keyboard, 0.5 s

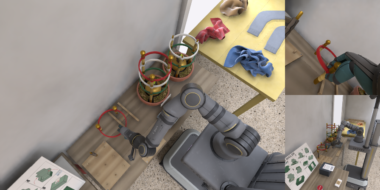R -122 1023 216, -26 93 25, -67 -36 65, 11, tips 13 25 104, 20 49 105, 4 49 105. Base. Camera 1106, -1 92 39, 100 2 0

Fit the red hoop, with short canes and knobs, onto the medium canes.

> d8 r100 w1 e2 x11
